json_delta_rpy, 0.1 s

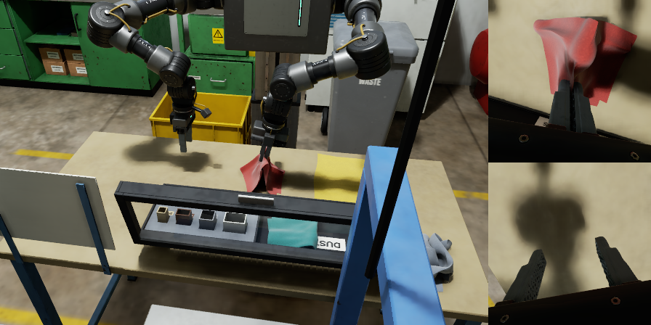R 375 -276 94, 5 0 -100, 100 -2 5, 60. L 430 -3 99, 0 -19 -98, 3 98 -19, 3. Base. Camera 1513 84 884, -80 -11 -60, -14 99 0

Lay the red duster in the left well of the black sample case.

{"left": {"position": {"x": 4.7, "y": 4.7, "z": 8.1}, "rotation": {"roll": -1.7, "pitch": -0.2, "yaw": -0.2}, "grip": 0.00}}
